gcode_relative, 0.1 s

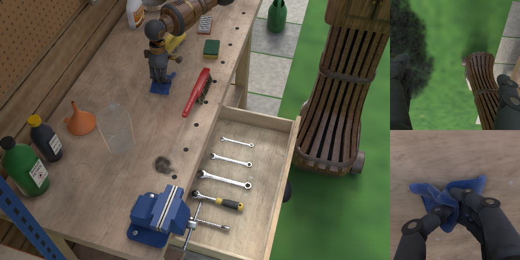R 454 -725 208, 1 1 -100, 100 6 1, 4, tips 0 -11 145, 23 2 146, 0 10 147, -23 6 146. L 436 369 454, 0 0 -100, 0 -100 0, 126, tips 0 76 145, 23 -74 147, 0 -74 147, -23 -74 147. Camera 1517 -176 1350, -58 -23 -78, -32 95 -5

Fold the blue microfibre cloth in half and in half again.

T1 G91 G1 X-9.0 Y-0.7 Z8.5 A0.0 B1.0 C0.0 S0.0
T2 G91 G1 X-0.1 Y0.0 Z0.0
